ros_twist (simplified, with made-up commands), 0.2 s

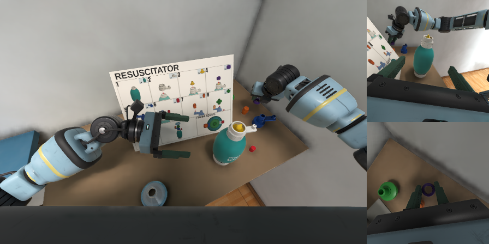R 680 -357 70, 46 -15 -88, -31 -95 0, 32. L 405 -5 190, 0 -98 -17, -100 0 0, 110. Base. Camera 195 0 540, 59 0 -81, 0 -100 0

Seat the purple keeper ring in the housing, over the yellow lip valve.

right_twist: {linear: {x: -0.080, y: 0.053, z: 0.199}, angular: {x: -0.01, y: -0.01, z: 0.55}}
right_gripper: {position: 0.031}
left_twist: {linear: {x: 0.000, y: 0.000, z: 0.000}, angular: {x: 0.00, y: 0.00, z: 0.00}}
left_gripper: {position: 0.110}
cmd_vel: {linear: {x: 0.000, y: 0.000}, angular: {z: 0.00}}
